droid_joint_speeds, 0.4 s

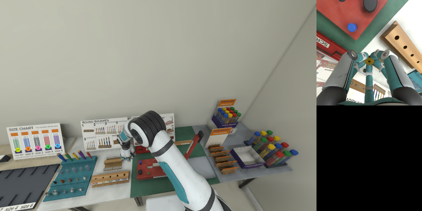R joints -40 47 97 1 36 -39, 485 358 119, 0 1 -100, 20 98 1, 18, tips 0 -17 146, 17 -5 146, 11 14 146, -10 13 146, -16 -6 146. Torso joints 756. Base. Camera 29 180 957, 80 -9 -60, -11 -99 0

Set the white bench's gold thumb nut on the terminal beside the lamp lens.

[0.13, -0.28, 0.47, -0.02, -0.18, -1.97, 0.98, 0.000, 0.000, 0.000, 0.000, 0.000, 0.000, 0.000, 0.000, 0.000, 0.000, 0.000, 0.000, 0.000, 0.000, 0.000, 0.000, 0.000, 0.000, 0.000]
